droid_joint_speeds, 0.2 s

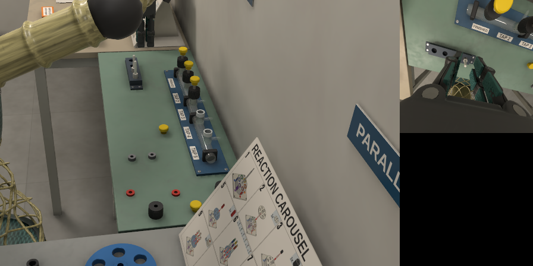R joints 116 3 81 94 -64 -82 79, 597 258 158, 0 -1 -100, 14 -99 1, 28. Torso joints 471. Camera 616 -1268 881, 9 81 -58, 100 -7 7

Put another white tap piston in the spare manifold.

[-0.06, -0.22, -0.08, 0.02, -0.06, 0.17, 0.19, 0.75, -0.001]
